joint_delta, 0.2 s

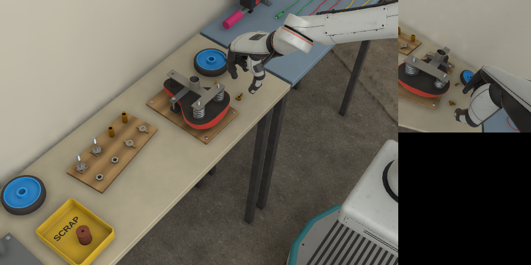R joints -8 -3 124 -37 29 35, 592 52 71, 3 -1 -100, 98 -19 3, 31, tips 21 30 177, 22 102 178, 9 62 105, -14 57 94, -31 55 85. Torso joints 399. Base. Camera 54 965 1146, 38 -50 -78, -79 -61 0

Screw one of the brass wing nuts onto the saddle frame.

R499512512476476539495t500502500i500499500m500500501r501500500l501500500 B500500500
